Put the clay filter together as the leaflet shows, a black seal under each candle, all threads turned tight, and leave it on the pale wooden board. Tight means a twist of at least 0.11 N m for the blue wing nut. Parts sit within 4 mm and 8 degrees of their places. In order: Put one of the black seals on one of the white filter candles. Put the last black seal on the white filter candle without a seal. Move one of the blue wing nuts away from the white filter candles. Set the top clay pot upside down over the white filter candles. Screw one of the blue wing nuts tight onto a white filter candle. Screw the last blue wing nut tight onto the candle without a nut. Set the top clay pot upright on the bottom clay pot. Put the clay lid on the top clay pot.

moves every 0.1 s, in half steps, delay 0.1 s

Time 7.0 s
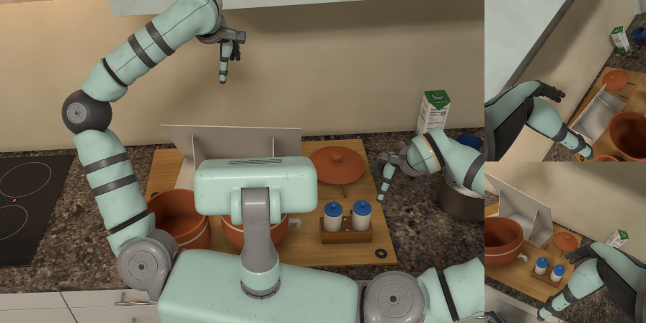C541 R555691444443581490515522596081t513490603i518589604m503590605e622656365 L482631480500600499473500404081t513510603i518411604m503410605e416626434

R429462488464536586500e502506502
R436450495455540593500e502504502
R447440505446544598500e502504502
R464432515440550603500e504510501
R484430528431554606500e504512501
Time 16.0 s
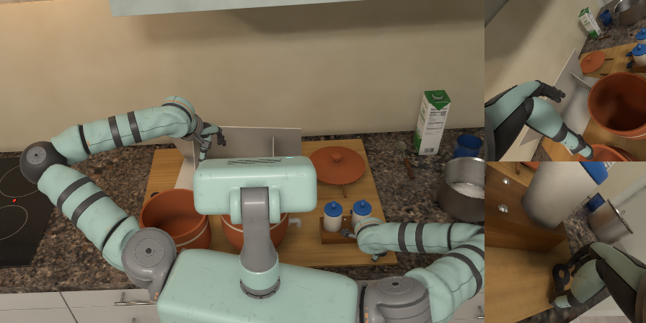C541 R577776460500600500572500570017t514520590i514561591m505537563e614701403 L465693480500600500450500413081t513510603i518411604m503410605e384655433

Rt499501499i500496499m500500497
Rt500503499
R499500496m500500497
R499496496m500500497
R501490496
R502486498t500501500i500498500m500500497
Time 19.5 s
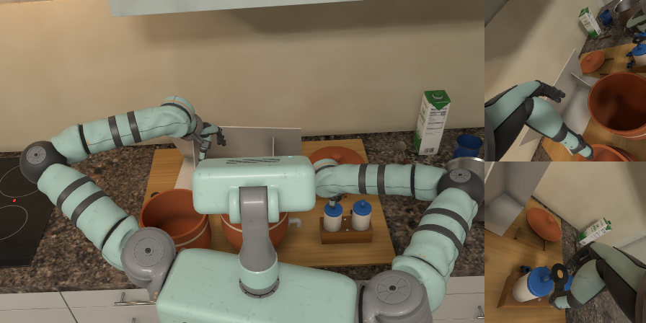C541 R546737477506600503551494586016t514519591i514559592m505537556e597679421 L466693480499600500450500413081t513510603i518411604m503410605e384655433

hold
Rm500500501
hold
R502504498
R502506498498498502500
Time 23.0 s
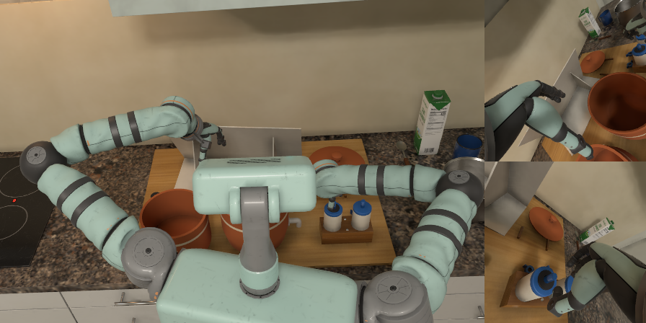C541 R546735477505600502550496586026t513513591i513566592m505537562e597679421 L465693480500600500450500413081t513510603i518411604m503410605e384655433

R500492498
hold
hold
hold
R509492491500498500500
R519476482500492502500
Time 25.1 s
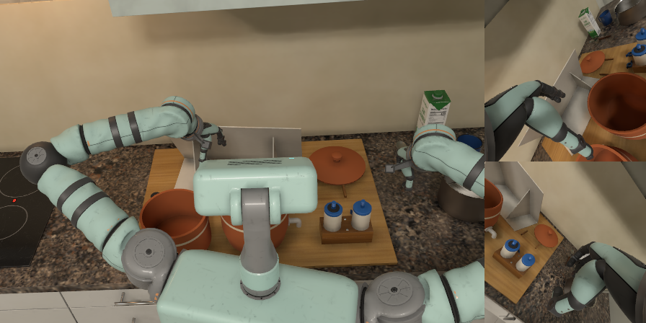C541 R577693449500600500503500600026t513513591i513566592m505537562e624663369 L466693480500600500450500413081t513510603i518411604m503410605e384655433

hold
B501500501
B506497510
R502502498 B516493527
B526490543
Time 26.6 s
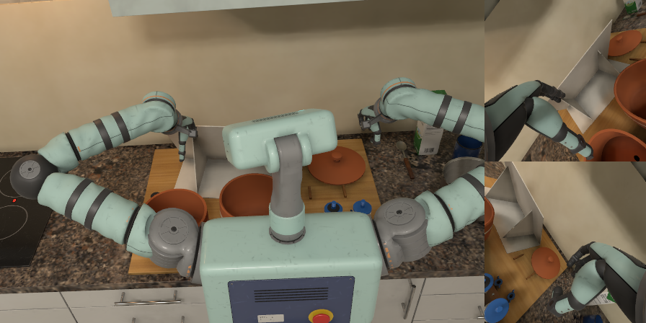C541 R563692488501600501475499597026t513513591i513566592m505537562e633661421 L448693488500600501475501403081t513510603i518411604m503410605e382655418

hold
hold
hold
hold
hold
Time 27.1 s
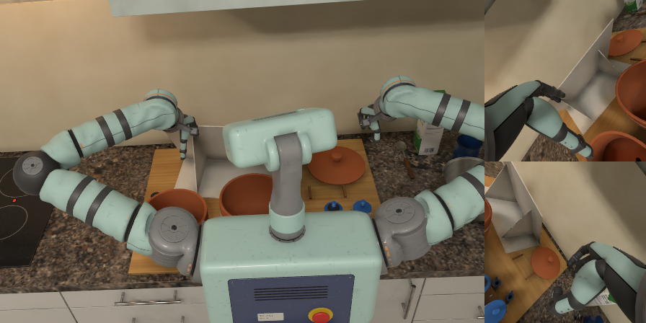C541 R565694491500600500476500597026t513513591i513566592m505537562e633661421 L450693491499600500475500403081t513510603i518411604m503410605e382655419

R497502494 L497504494
R500506498500500500500 Li499500500m500504500
L502502500i498500500m500524497
Li496500500m501545480
R501498496 Li496500500m501545466
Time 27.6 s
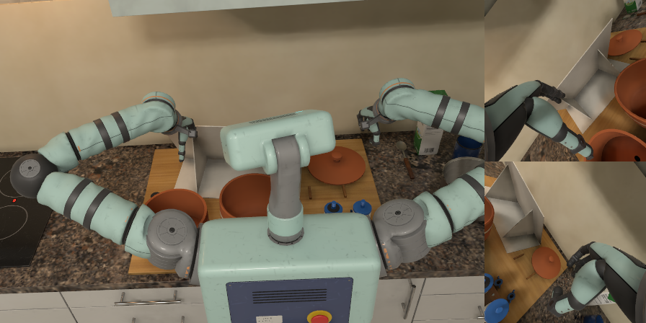C541 R565694490500600500476500597026t513513591i513566592m505537562e633662421 L449694491499600500475500403075t513510603i516411604m504435601e382655419

Lm501528462
Lm500511479
Lm500502492
Lm501501495
L500500498t500498501i500502501
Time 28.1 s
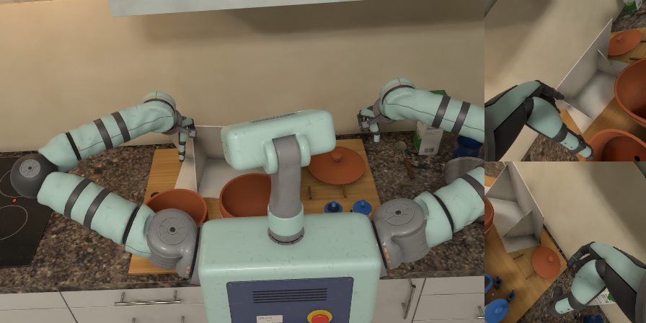C541 R565694490500600500476500597026t513513591i513566592m505537562e633662421 L449694491499600500475500403060t513511603i513412604m504463567e382655419

L496508501500502500500t500493501i500507499
L487522508500504500500t500490498i500512494m500500499
L471542518500510500500t500488494i500512490
L458560531500514500500i500511488
L452572538500516500500i500503494
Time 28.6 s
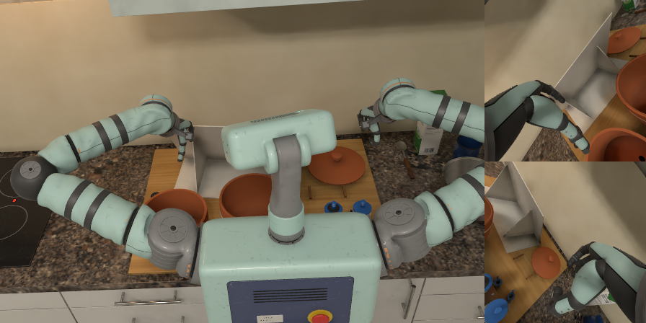C541 R565694490500600500476500597026t513513591i513566592m505537562e633662421 L443703496499600500469500405035t516493603i513428596m505463562e380659418

L450578540500518500500t497502492i500503495
L449580537502518500500i500502498
L451580538502518500500t499501487
L451582536500518500500t499499493
L453582536500518500500t500496495
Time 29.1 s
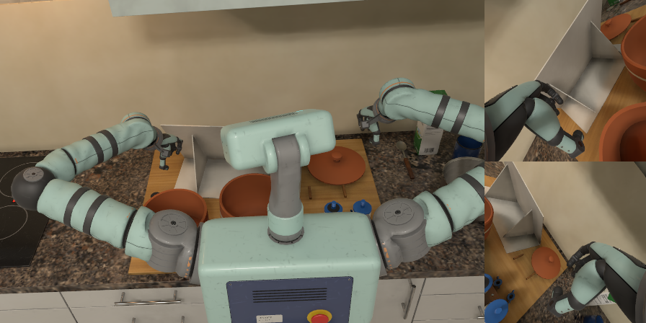C541 R565694490500600500476500597026t513513591i513566592m505537562e633662421 L429725508499600499452499412033t513493593i513432591m505463562e379667421

L453582534502520500500t500497499i500502500
L453584534502520500500t500496501i500505499m500500499
L455584534502520500500t499500500i500501500m500501500
L457584533502520500500t500499499i500498500m500501500e529572583
L459584533502518500500t500500498m500500501
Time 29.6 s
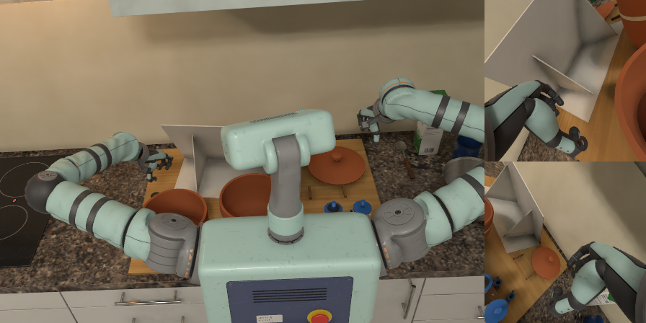C541 R565694490500600500476500597026t513513591i513566592m505537562e633662421 L416749519500600499437500423028t513490592i513434591m505464562e380679431

L463582531502516502500
L470572524500514500500
L477556519500510500500
L487536510502506500500
L494518503
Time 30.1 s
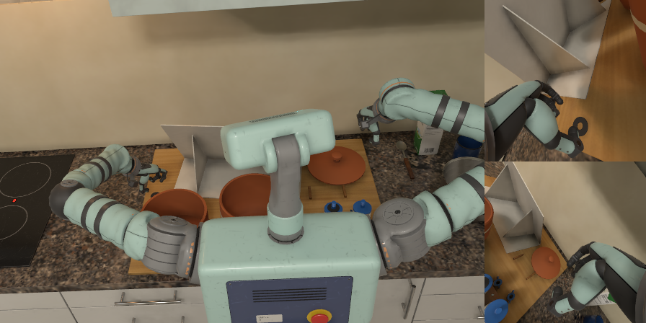C541 R565694490500600500476500597026t513513591i513566592m505537562e633662421 L408766527501600499428500430029t513489591i513432591m505463563e384695439

L498508498502502502500
hold
hold
hold
hold
L501506496
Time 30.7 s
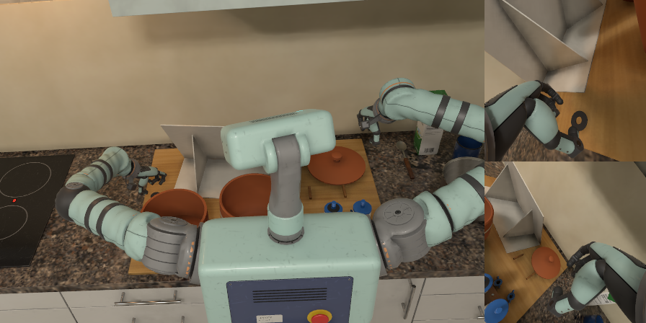C541 R565694490500600500476500597026t513513591i513566592m505537562e633662421 L407768527500600499428499431029t513489591i513432591m505463563e385696440

L500514498
L502522498502498498500
L504528497
L505528495
L505524493
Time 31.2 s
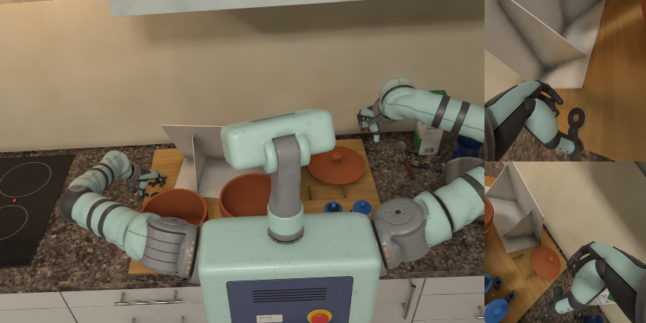C541 R565694490500600500476500597026t513513591i513566592m505537562e633662421 L407774529501600500428501430029t513489591i513432591m505463563e387700441

L507518491
L509510491
hold
hold
hold
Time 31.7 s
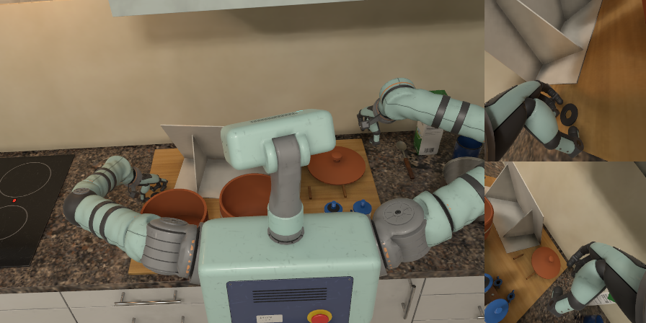C541 R565694490500600500476500597026t513513591i513566592m505537562e633662421 L407776528500600500429500430029t513489590i513432591m505463563e387702442

hold
Lt500495500i500505500
hold
Lt501495500
Li501505500
L507500493500502500500t501498500i501505500
hold
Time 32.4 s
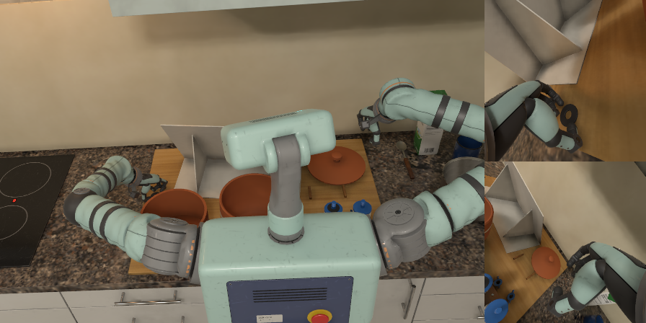C541 R565694490500600500476500597026t513513591i513566592m505537562e633662421 L407777529500600500429500430021t514484590i514437591m505463563e387702442

L509500491t500499500i500505500
Lt500498500i500505500
Lt500497500
Lt500499500i500501500m500500499
Lt500497499i500503499m500500497
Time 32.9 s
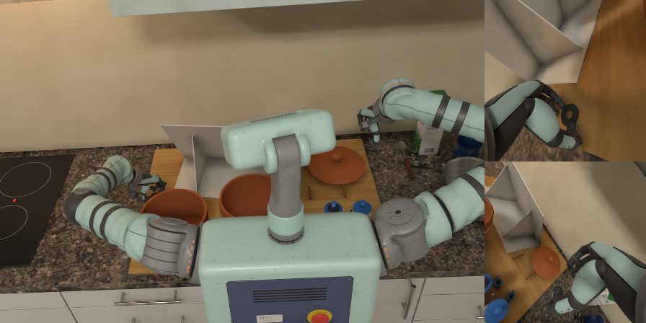C541 R565694490500600500476500597026t513513591i513566592m505537562e633662421 L406776529500600500429500430017t514482591i514441591m505463562e387702442

hold
L509498491t500496499i501505499m500500497
L511496491m500500497
L511490491
L507484493m500500497
L507478493
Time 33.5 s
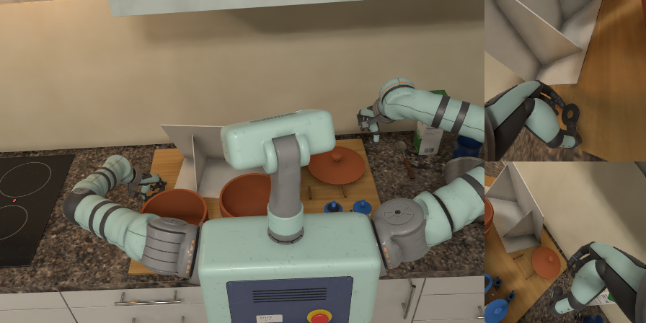C541 R565694490500600500476500597026t513513591i513566592m505537562e633662421 L406775528500600500429500430017t514482591i514442592m505463558e387701441

L507474491
L507476491m500500498
L509482493
L509488493
hold
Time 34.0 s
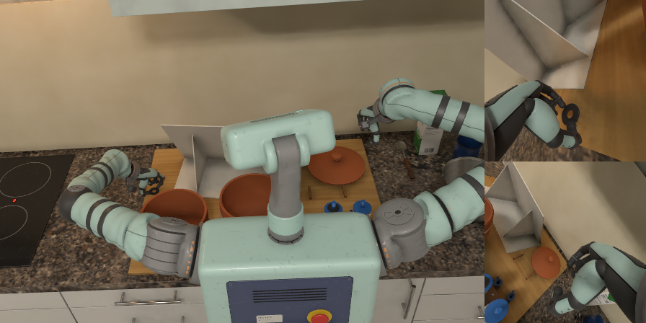C541 R565694490500600500476500597026t513513591i513566592m505537562e633662421 L407770528500600500428500430017t514482591i514442592m505463555e386698440

hold
hold
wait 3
L507500491
hold
hold
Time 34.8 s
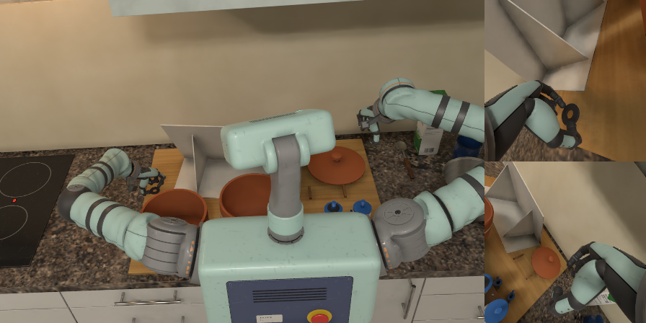C541 R565694490500600500476500597026t513513591i513566592m505537562e633662421 L407769528500600500428500430017t514482591i514442592m505463555e385698440

hold
L512488489
L522474485502498500500
L541454477
L554438471500496500500
L563430470500496500500
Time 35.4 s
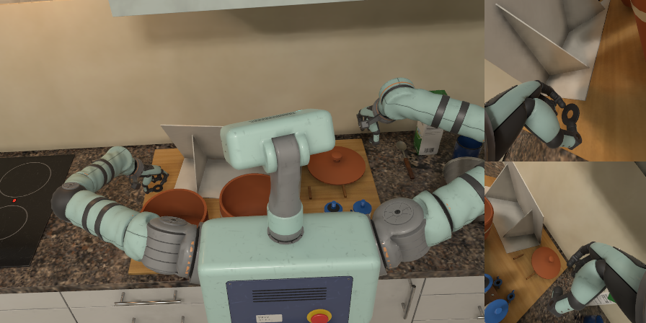C541 R565694490500600500476500597026t513513591i513566592m505537562e633662421 L414762525500600501429501429017t514482591i514442592m505463555e382690436

L571428469500496500500
L575430468500496500500
L577434468500496500500
L581438469500496500500
L583442469500494500500
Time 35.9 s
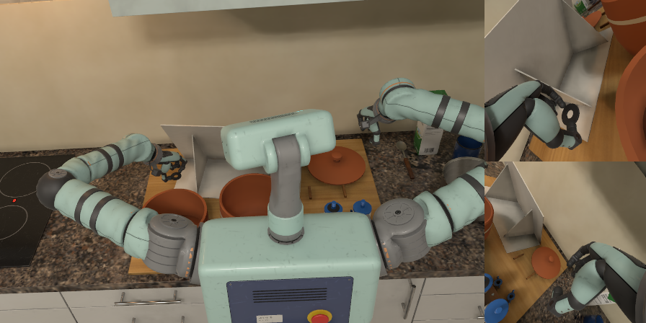C541 R565694490500600500476500597026t513513591i513566592m505537562e633662421 L434743517500600502432501427017t514482591i514442592m505463555e382676434

L587446467
L589450468500496498500
L591458468500494498500
L595462468e548486565
L597466469498496498500e557484570
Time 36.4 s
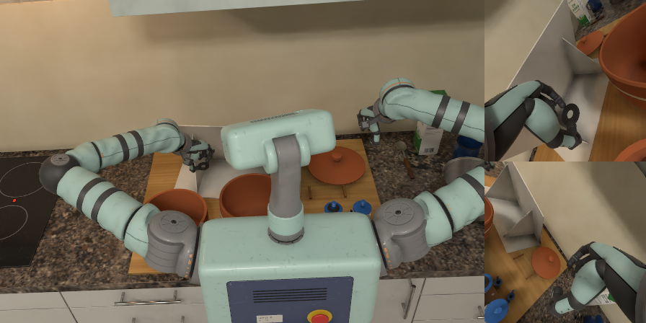C541 R565694490500600500476500597026t513513591i513566592m505537562e633662421 L458728510500600502435502424017t514482591i514442592m505463555e388669440

L597470467498494498500
L599478467500494500500
L601482467500496500500
L601486467500496498500
L602492465500496498500
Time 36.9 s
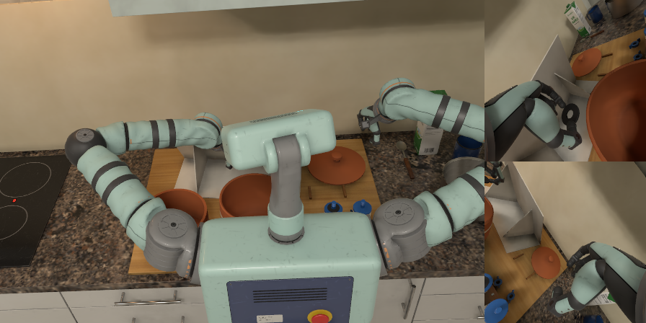C541 R565694490500600500476500597026t513513591i513566592m505537562e633662421 L488721502500600502439502421017t514482591i514442592m505463555e404662455

L602498465500496498500
L602500465500496498500
L601506467500496500500
L602510465500496500500
L600514465500496498500
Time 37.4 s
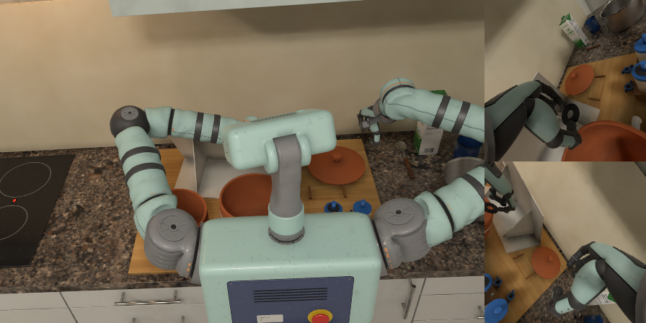C541 R565694490500600500476500597026t513513591i513566592m505537562e633662421 L517721494500600503442502418017t514482591i514442592m505463555e430659467

L598518465500496498500
L598524465500496498500
L596528464502496498500
L591530466
L587532467500498498500
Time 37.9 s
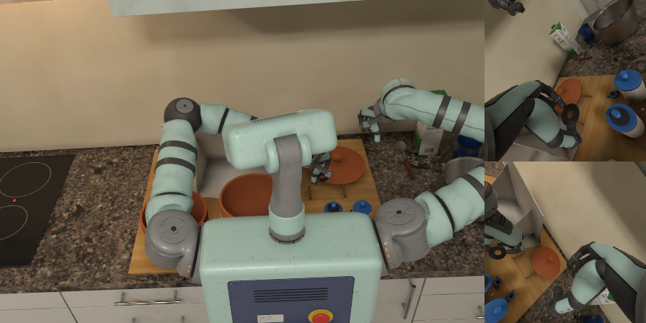C541 R565694490500600500476500597026t513513591i513566592m505537562e633662421 L542727486500600504445503416017t514482591i514442592m505463555e461661469

L577534470500496498500
L566532473
L554530477501498496500
L543526480
L528518484500498498500
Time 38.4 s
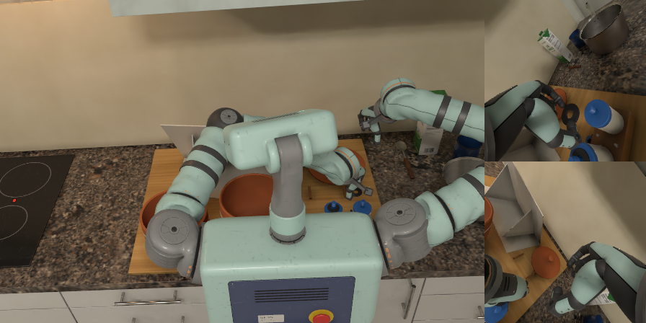C541 R565694490500600500476500597026t513513591i513566592m505537562e633662421 L562737480501600504448504415017t514482591i514442592m505463555e480668465

L515512490
L507506493
hold
hold
hold
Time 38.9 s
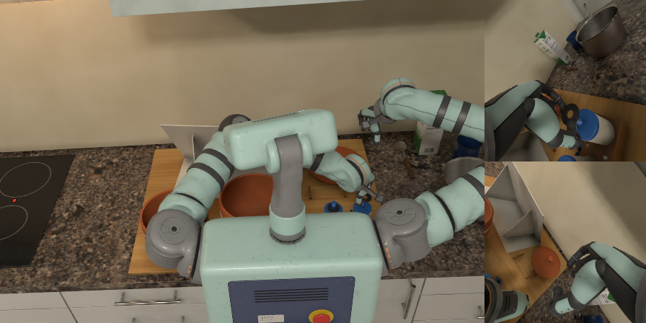C541 R565694490500600500476500597026t513513591i513566592m505537562e633662421 L565738479501600504448504414017t514482591i514442592m505463555e482670464

L493502493
L491506493498500500500
L493512493
L495520493e495524507
L495526493e495528507
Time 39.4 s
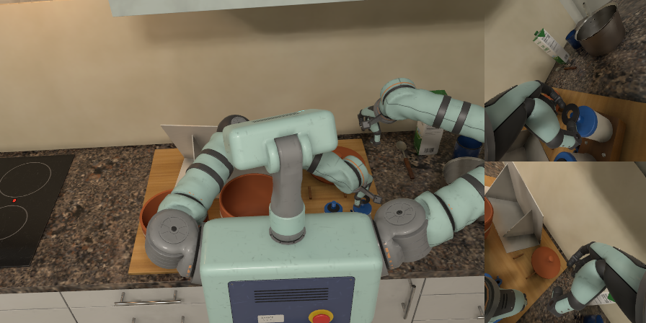C541 R565694490500600500476500597026t513513591i513566592m505537562e633662421 L564741479501600503448503414017t514482591i514442592m505463555e482671465

L497526494
L497522496
L497516496
L497508494
hold
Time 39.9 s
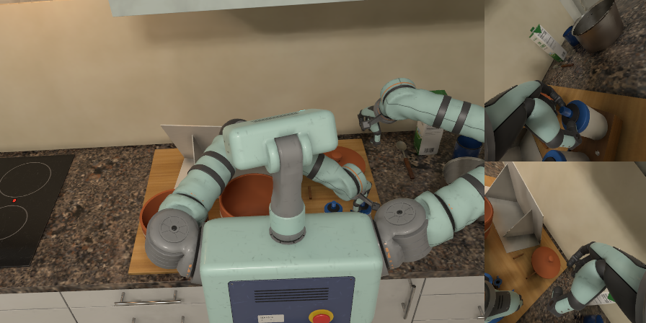C541 R565694490500600500476500597026t513513591i513566592m505537562e633661421 L564746478501600503448503414017t514482591i514442592m505463555e483674465

hold
Lt501498499i501504498
Lt500499500i500501500
Lt500501500i500499500
Lt499502500
Lt499503500i499497500
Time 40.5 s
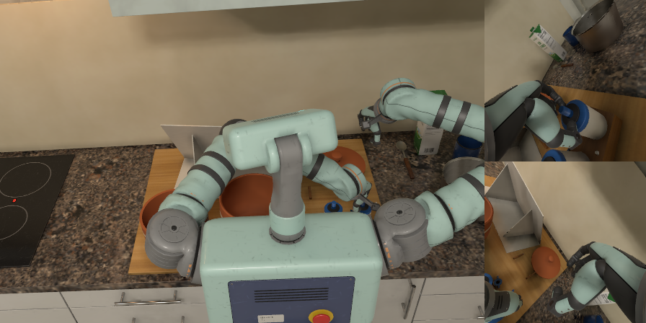C541 R565694490500600500476500597026t513513591i513566592m505537562e633661421 L564746478501600503448503414018t514482591i514441592m505463555e483674465

Lt499506500i499493500m500500503
Lt500504499m500500505
Lm500500505
Li500499499m500500505
hold
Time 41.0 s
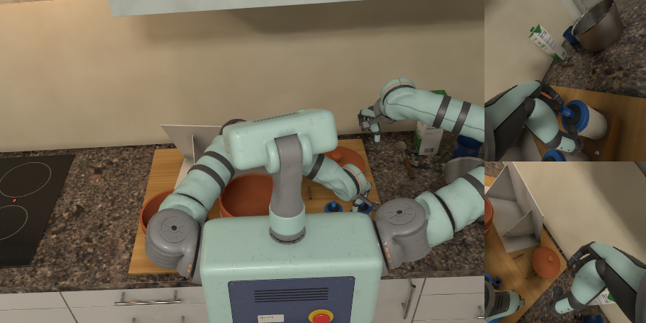C541 R565694490500600500476500597026t513513591i513566592m505537562e633661421 L564746478501600503448503414026t514487590i513435592m505464561e483674465

hold
hold
hold
L499492496
L499480496
L497464494
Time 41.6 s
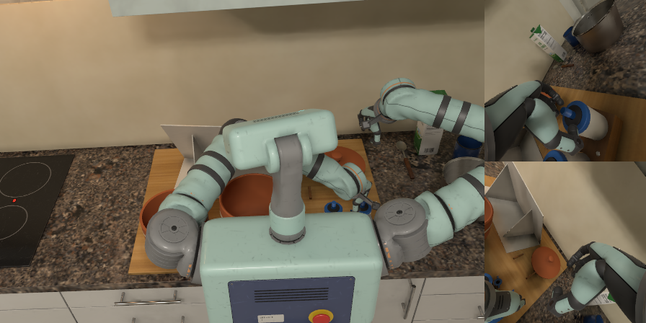C541 R565694490500600500476500597026t513513591i513566592m505537562e633661421 L564743479501600503448503415026t514487590i513435591m505464562e482672465

L497454494
L499458494
L497472496
L497486496
hold
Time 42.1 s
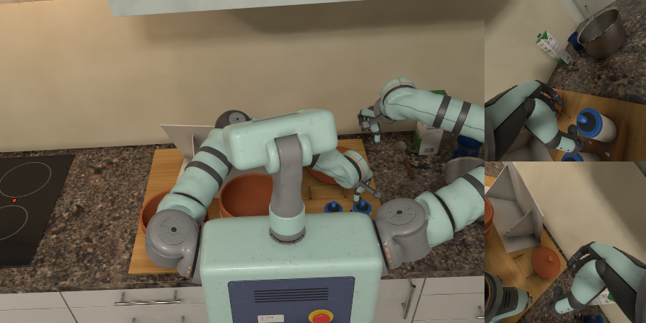C541 R565694490500600500476500597026t513513591i513566592m505537562e633661421 L564735479501600503448503414026t514487590i513435591m505464562e481667464

L499502494
hold
hold
hold
L495500493
L493500493
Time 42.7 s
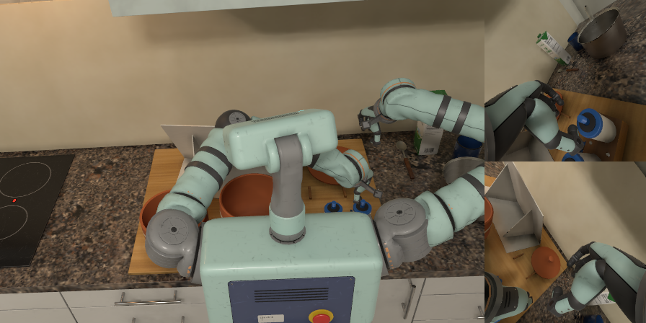C541 R565694490500600500476500597026t513513591i513566592m505537562e633661421 L563735478501600503448503414026t514487590i513435591m505464562e481667464

hold
L497500494
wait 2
Rt501500500
Rt513507503i500508503m500500507
Rt534523501i501528504m499511529
Rt542541490i504541499m498549543
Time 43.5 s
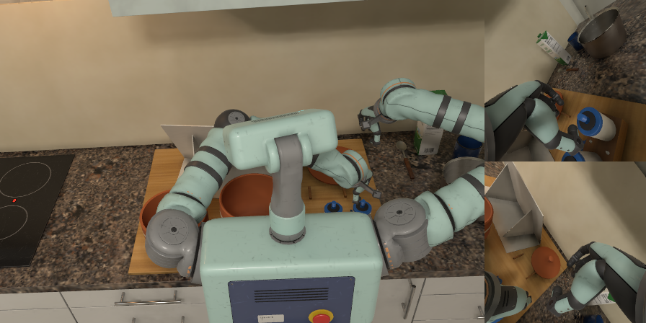C541 R565694490500600500476500597025t520516593i513570594m505536566e633661421 L563735478501600503448503414026t514487590i513435591m505464562e480666464

Rt532554477i506541490m499586520
Rt506555469i507525489m500578498
Rt491539476i506512492
Rt489520487i504504496
Rt493505498i503498502m500493505
